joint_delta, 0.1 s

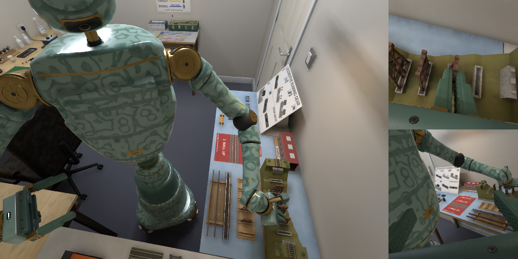R joints 24 51 -26 108 -69 94 -102, 322 -155 1258, -32 95 -7, 95 31 -5, 110. L joints 28 44 -51 72 30 -84 -52, 467 513 929, 29 64 -71, 91 -41 1, 5. Torso joints 526. Base. Camera 580 146 1726, -63 14 -76, 25 97 -3

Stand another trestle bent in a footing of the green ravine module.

L501493496486491511500495 B500500500
